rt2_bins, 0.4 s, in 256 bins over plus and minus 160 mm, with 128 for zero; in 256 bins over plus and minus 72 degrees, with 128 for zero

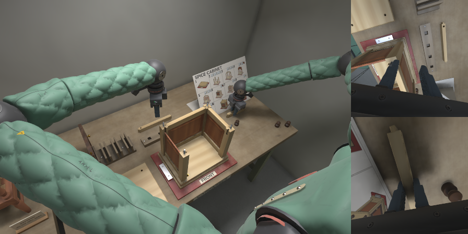R 717 -458 22, 0 0 -100, -100 6 0, 17. L 714 87 334, 0 0 -100, 89 -46 0, 42. Base. Camera 127 362 998, 57 -36 -74, -53 -85 1

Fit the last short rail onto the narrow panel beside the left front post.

0 128 128 128 128 128 128 255 151 199 129 128 127 98 157 128 128 128
